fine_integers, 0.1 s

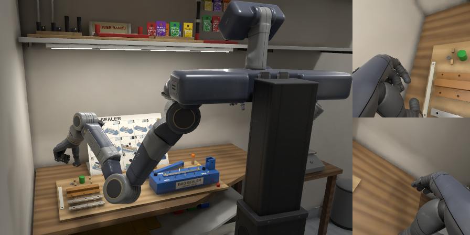R 542 -240 362, 0 0 -100, 100 0 0, 96, tips 15 -12 123, 21 106 124, 4 106 125, -13 107 122, -28 104 102. L 425 560 165, 0 0 -100, -72 -70 0, 18, tips 17 -22 107, 17 -66 108, 6 -43 74, -10 -40 66, -22 -39 60. Base. Camera -736 491 657, 92 -30 -25, -30 -95 3
54233,-23983,36192,-22204,-22201,16,9600,1492,-1203,12306,2112,10563,12425,394,10632,12533,-1256,10667,12163,-2815,10435,10223,42498,56019,16548,28899,-12233,42,1788,1651,-2195,10653,1732,-6643,10756,599,-4324,7438,-987,-3984,6604,-2151,-3900,5951,0,0,0

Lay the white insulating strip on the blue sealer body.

54254,-23964,36181,-22209,-22208,1,9600,1492,-1200,12307,2112,10562,12425,393,10631,12533,-1256,10666,12164,-2815,10434,10224,42178,56791,14374,29722,-10056,32,791,1751,-3195,10353,1932,-5443,10256,599,-4324,7238,-987,-4084,6404,-2151,-3900,5751,-23,-8,1
